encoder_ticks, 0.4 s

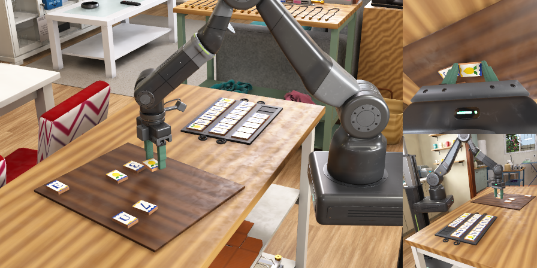R joints -1 50 81 0 49 -39, 599 -59 52, 0 0 -100, -63 78 0, 55. Torso joints 456. Camera 353 1395 834, 7 -90 -43, -100 -7 -2
2042,2619,2967,2051,2607,1607,55,456

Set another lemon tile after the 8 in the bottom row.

2101,2575,3021,2052,2595,1752,42,456
